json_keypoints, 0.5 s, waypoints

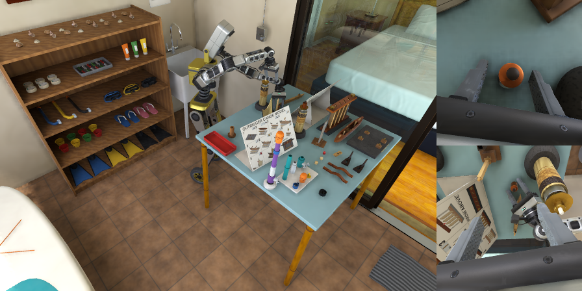R 525 -11 1245, 18 21 -96, -94 33 -10, 74. L 593 111 925, 21 -60 -77, -94 -33 0, 57. Base. Camera 832 -1802 2211, -28 68 -68, 93 38 0
{"right": {"points": [503.7, -36.0, 1359.9, 568.9, -26.4, 1249.2, 480.9, 4.9, 1239.9]}, "left": {"points": [567.6, 182.6, 1017.8, 556.6, 97.7, 925.2, 629.7, 123.4, 925.3]}, "base": [0.0, 0.0, 0.000]}

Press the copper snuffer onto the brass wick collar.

{"right": {"points": [503.9, -36.3, 1359.7, 569.1, -26.6, 1249.0, 481.1, 4.7, 1239.7]}, "left": {"points": [566.7, 183.3, 1017.5, 583.4, 108.0, 925.0, 602.2, 114.9, 925.0]}, "base": [-0.1, 0.0, 0.000]}
